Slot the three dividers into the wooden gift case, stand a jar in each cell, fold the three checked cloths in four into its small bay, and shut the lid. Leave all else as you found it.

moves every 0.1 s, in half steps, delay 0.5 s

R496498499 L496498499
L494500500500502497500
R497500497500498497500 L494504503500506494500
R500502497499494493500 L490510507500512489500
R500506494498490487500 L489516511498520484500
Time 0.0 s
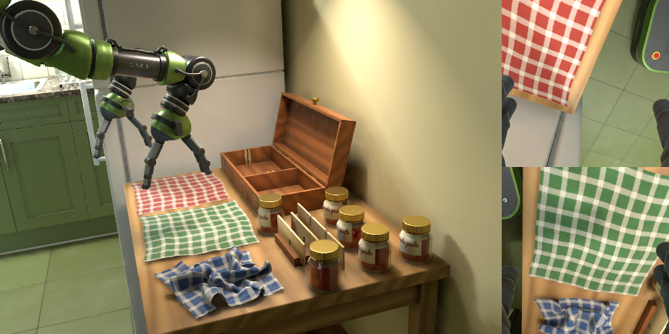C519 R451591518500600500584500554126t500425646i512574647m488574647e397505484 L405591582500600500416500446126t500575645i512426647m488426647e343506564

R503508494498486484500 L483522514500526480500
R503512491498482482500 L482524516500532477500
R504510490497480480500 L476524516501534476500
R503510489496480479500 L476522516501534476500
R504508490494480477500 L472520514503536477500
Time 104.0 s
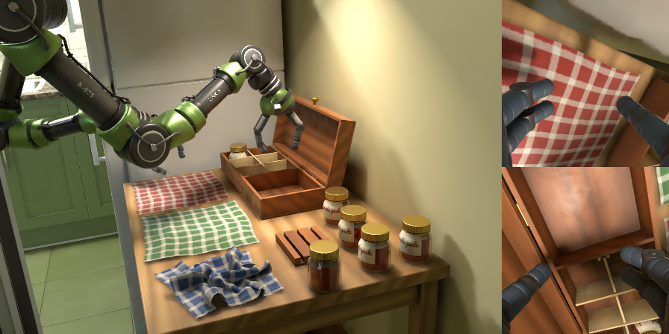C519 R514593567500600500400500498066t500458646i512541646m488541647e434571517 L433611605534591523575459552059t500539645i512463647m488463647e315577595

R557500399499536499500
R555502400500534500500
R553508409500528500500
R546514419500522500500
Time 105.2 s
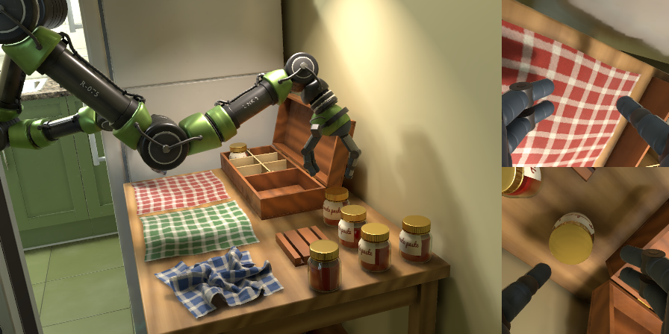C519 R540597522500600500412500547066t500458646i512541646m488541647e447567502 L433611605534591523575459552059t500539645i512463647m488463647e315577595

R499520499
R497514500
hold
hold
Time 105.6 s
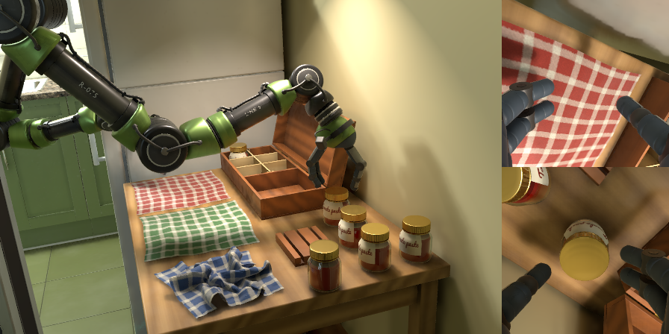C519 R542603519500600500412500548066t500458646i512541646m488541647e447568501 L433611605534591523575459552059t500539645i512463647m488463647e315577595

hold
R499498499
hold
Rt500505500i500495500m500495500
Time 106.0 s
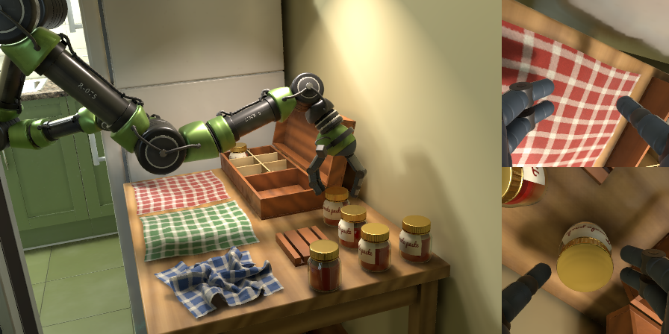C519 R542607519500600499412500548066t500458646i512541646m488541647e446568501 L433611605534591523575459552059t500539645i512463647m488463647e315577595

hold
Rt500505500i500495500m500495500
Rt500505500i500495500m500495500
Rt500505500i500495500m500495500
Rt500505500i500495500m500495500
Rt500501500i500495500m500495500
Ri500495500m500495500
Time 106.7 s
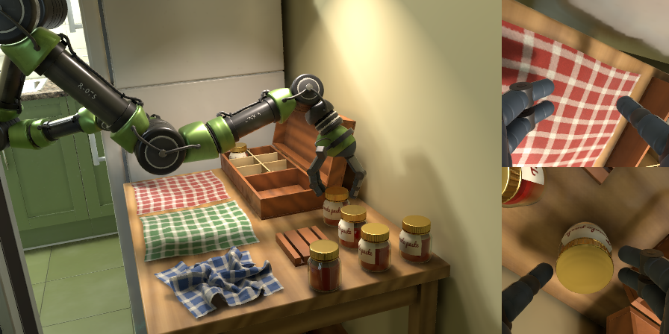C519 R542607519500600499412501548060t500461646i512538647m488538647e446568501 L433611605534591523575459552059t500539645i512463647m488463647e315577595

Ri500501500m500495500
Rt500506498i500496499m500496499
Rt500519495i500487497m500488497
Rt500530490i500478494m500480494
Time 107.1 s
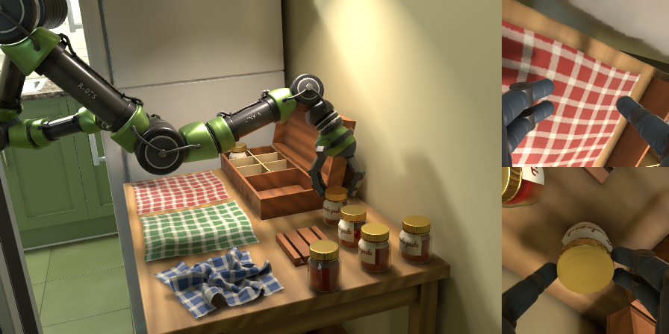C519 R542607519500600499412501548048t500466646i512532647m488531647e446568501 L433611605534591523575459552059t500539645i512463647m488463647e315577595

Rt500532488i500476492m500477492
Ri500475492m500475492
Ri500474492
hold
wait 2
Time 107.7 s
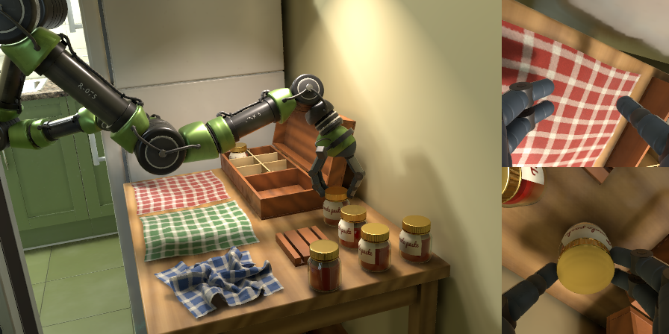C519 R542607519500600499412500548044t500469645i512530646m488529647e446568501 L433611605534591523575459552059t500539645i512463647m488463647e315577595

hold
R499498501
hold
hold
R497498500
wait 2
R497492500
R497486500
R499472499
R499458499
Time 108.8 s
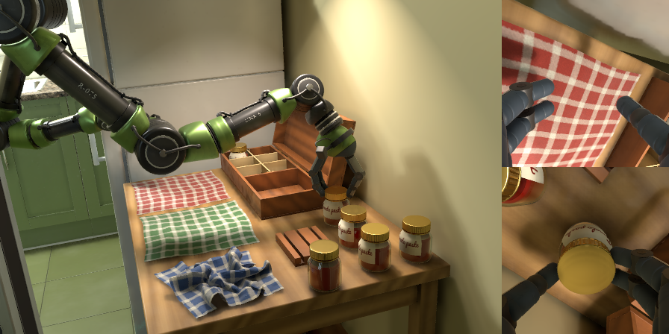C519 R542607519500600499412501548043t500469644i512530646m488529646e446568501 L433611605534591523575459552059t500539645i512463647m488463647e315577595

R497444500
R494434503
R486432511
R478434520500498500500
R461442534500492500500
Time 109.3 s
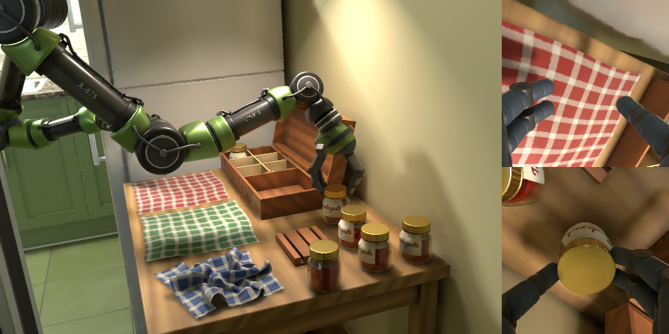C519 R542605519500600499412501548043t500469644i512530646m488529646e446568501 L433611605534591523575459552059t500539645i512463647m488463647e315577595

R448452547500486500500
R436466563500478500500
R430480574501470501500
R433490588501466501500t500529490
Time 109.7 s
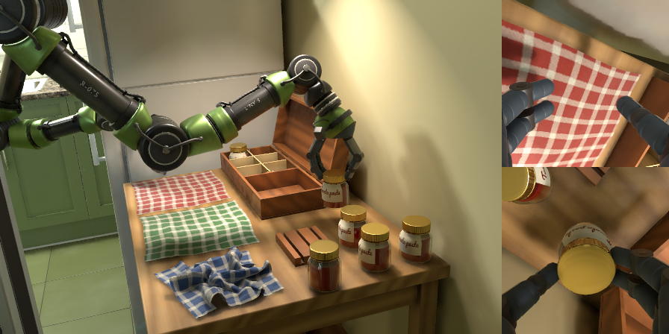C519 R541596520500600500412501548043t500469644i512530646m488529646e447567502 L433611605534591523575459552059t500539645i512463647m488463647e315577595

R439494597499464501500
R449496607499464501500
R457496612500466500500
R463498615501466501500
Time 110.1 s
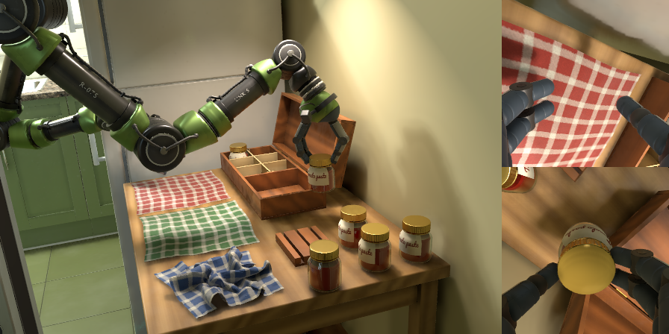C519 R533589528501600500409501541043t500469644i512530646m488529646e445568504 L433611605534591523575459552059t500539645i512463647m488463647e315577595

R466498615501466501500
R466498615500466500500
R466496615500466500500
R466496615501468499500
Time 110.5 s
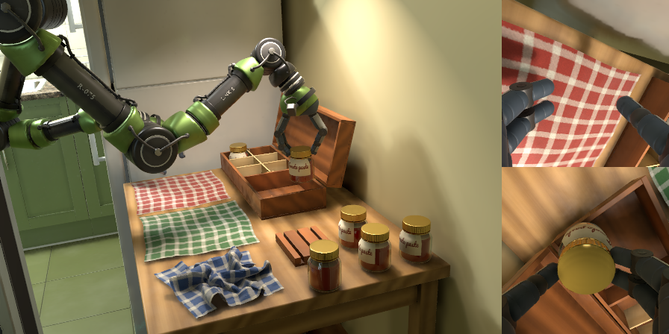C519 R523588544500600499402500521043t500469644i512530646m488529646e439571509 L433611605534591523575459552059t500539645i512463647m488463647e315577595

R465496616503468500500
R466498615503466500500
R466496615501466499500
R466496615500466500500
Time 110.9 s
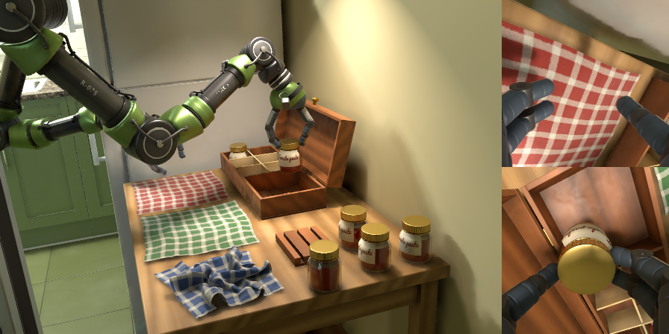C519 R518588563500600499400500502043t500469644i512530646m488529646e438568516 L433611605534591523575459552059t500539645i512463647m488463647e315577595

R466496615500468500500
R466496615501468501500
R467498611503468500500
R469498604503472500500
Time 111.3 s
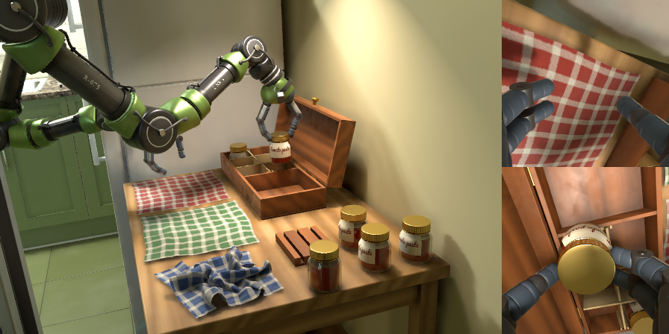C519 R513588583500600499401500483043t500469644i512530646m488529646e437565524 L433611605534591523575459552059t500539645i512463647m488463647e315577595

R471502592501476499500
R475504577501484499500
R480508564
R482510553
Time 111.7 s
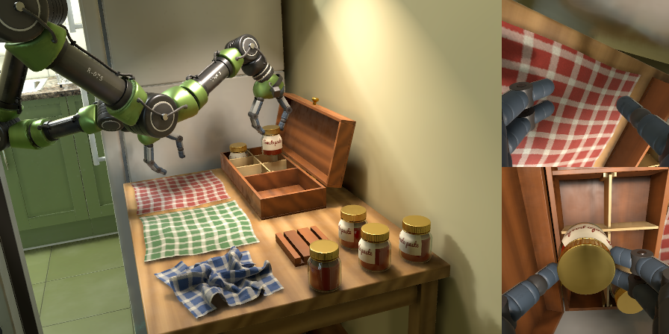C519 R508588602500600499406499465043t500469644i512530646m488529646e436558533 L433611605534591523575459552059t500539645i512463647m488463647e315577595

R485510541
R489506528
R493502518
R496498510
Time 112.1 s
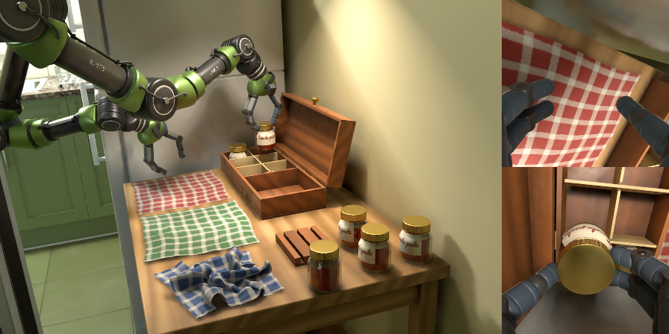C519 R504590618500600499411500454043t500469644i512530646m488529646e436551542 L433611605534591523575459552059t500539645i512463647m488463647e315577595

R497498503
Rm500474491
R499496496500498500500
R499496496
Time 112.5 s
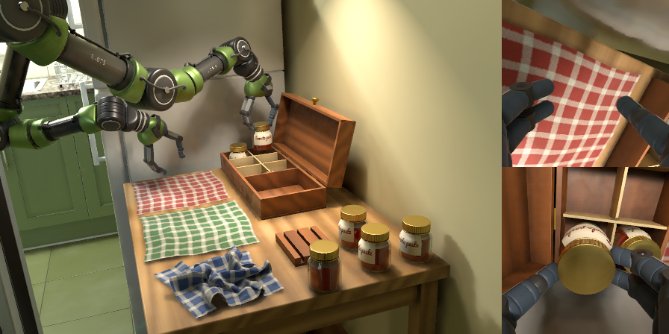C519 R501592625500600499412500453043t500469644i512530646m488529646e436546546 L433611605534591523575459552059t500539645i512463647m488463647e315577595

hold
hold
R499504499
R499512499
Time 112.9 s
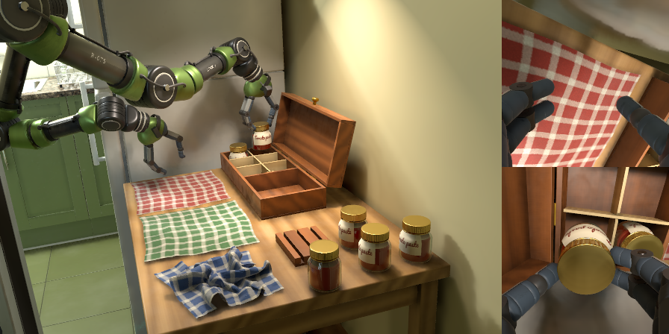C519 R501592626500600500412500453043t500469644i512530646m488529646e436545547 L433611605534591523575459552059t500539645i512463647m488463647e315577595

R497524497
R499532496
R499540496
R499542496
R499542499
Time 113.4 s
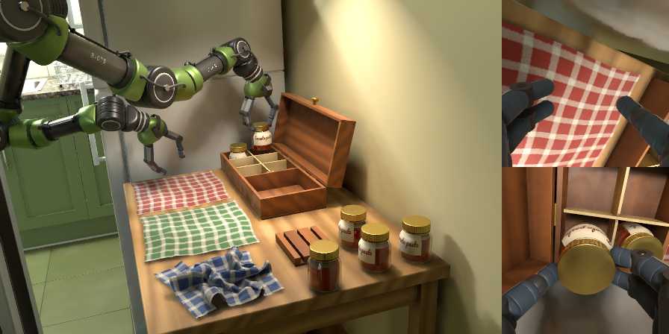C519 R501592626500600500412500452043t500469644i512530646m488529646e436545547 L433611605534591523575459552059t500539645i512463647m488463647e315577595

R497538497
R499528499
R497520497
R500512497
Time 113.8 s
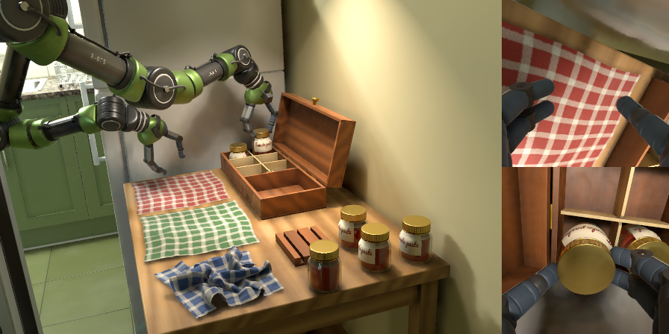C519 R501598626500600499412500452043t500469644i512530646m488529646e436545547 L433611605534591523575459552059t500539645i512463647m488463647e315577595

R500506497
hold
hold
hold
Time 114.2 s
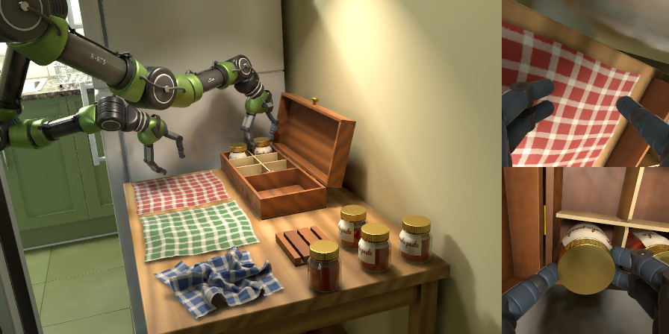C519 R501605626500600499412500452043t500469644i512530646m488529646e436545547 L433611605534591523575459552059t500539645i512463647m488463647e315577595

R497502497t500515497i500486497m500487497
Rt500501500i500499500m500500501
Rt500499500i500502500m500501500
Rt500498500i500503500m500503500
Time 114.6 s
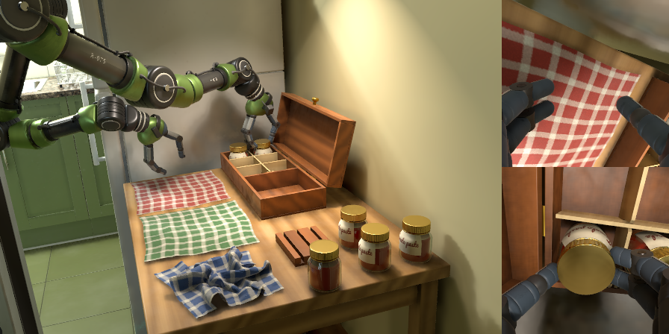C519 R501606626500600500412500452043t500469644i512530646m488529646e436545547 L432611605534591523575459552059t500539645i512463647m488463647e315577595

Rt500498500i500504500m500504500
hold
Rt500498500m500503500
Rt500499500m500503500
R497494497
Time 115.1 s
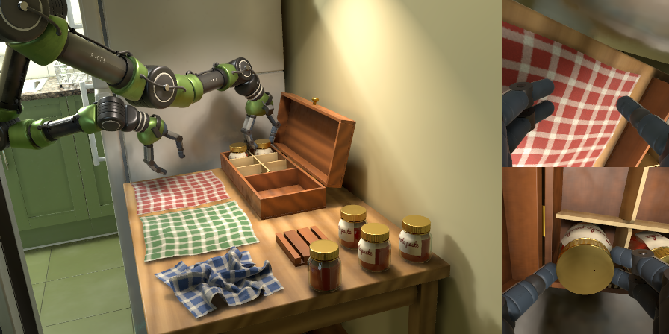C519 R501606626500600500412500452048t500466645i512532646m488530647e436545547 L432611605534591523575459552059t500539645i512463647m488463647e315577595

R497486497t500501500m500504500
R497474497
R497460497m500501500
R499456496m500499500
R500460497m500501500
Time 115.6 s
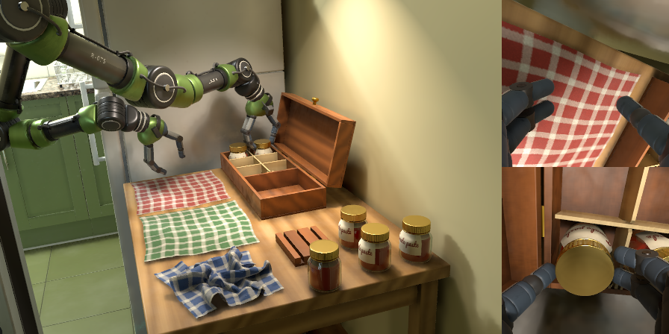C519 R501607626500600499412500452052t500464645i512535646m488532647e436545547 L433611605534591523575459552059t500539645i512463647m488463647e315577595

R500470497t500499500m500501500
Ri500501500
hold
hold
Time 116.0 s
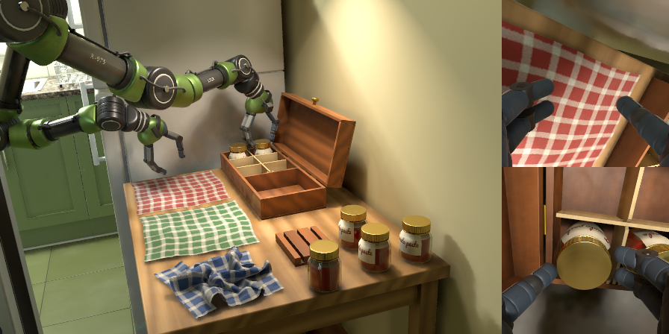C519 R501603626500600500412500452054t500464645i512535646m488535647e436545547 L433611605534591523575459552059t500539645i512463647m488463647e315577595

hold
hold
hold
R499498496
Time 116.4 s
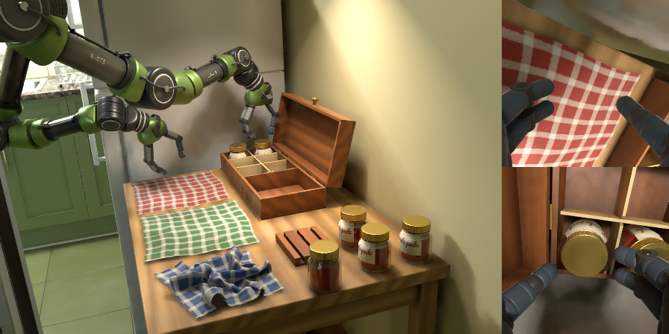C519 R501598626500600500412500452054t500464645i512535646m488535647e436545547 L432611605534591523575459552059t500539645i512463647m488463647e315577595

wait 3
R501494487t500495500i500504500m500504500
R503490475
R505484452500502500500t500495500i500505500m500505500
R508478432500504500500
R510478409500508500500
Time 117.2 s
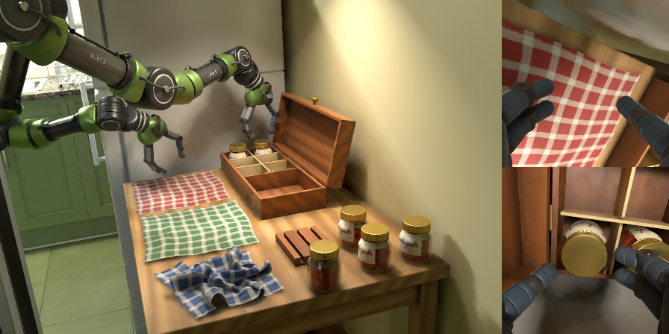C519 R501598625500600500412500452055t500464645i512535646m488536647e436545547 L433611605534591523575459552059t500539645i512463647m488463647e315577595

R514478394500514500500
R514486382500520500500
R514490380500526500500
R514496377500528500500
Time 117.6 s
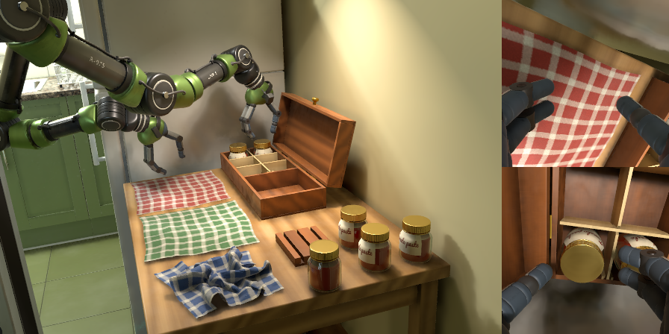C519 R502597621500600500412500453064t500459645i512540646m488540647e435548544 L433611605534591522575459552059t500539645i512463647m488463647e315577595

R517496377500530500500
R516498378499530501500
R516498378499532501500
R516498378499532501500
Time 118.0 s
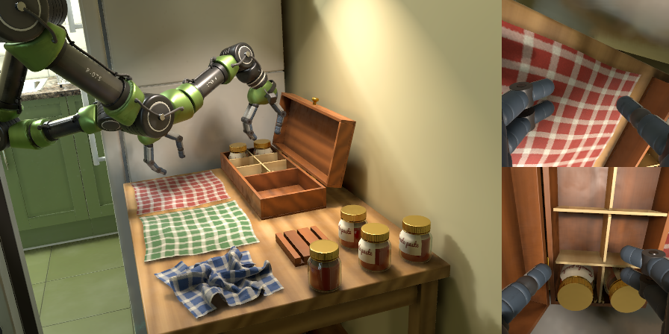C519 R504594604500600500408500460065t500458645i512541646m488541647e434559535 L433611605534591522575459552059t500539645i512463647m488463647e315577595

R517498377500530500500
R516498378500530500500
R517500377499530499500
R514500377497532500500
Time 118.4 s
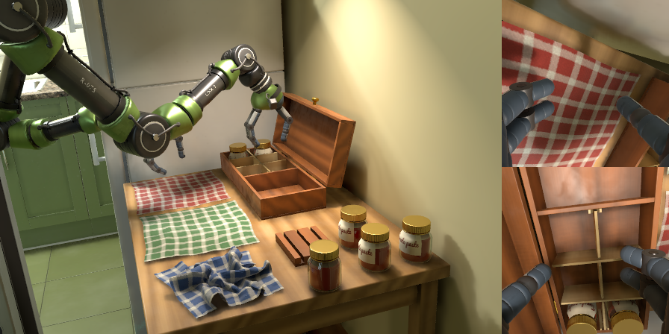C519 R507593585500600500403500476065t500458645i512541646m488541647e432567525 L432611605534591522575459552059t500539645i512463647m488463647e315577595

R516500378497532500500
R516498378499532501500
R516498378500530500500
R516498378500530500500
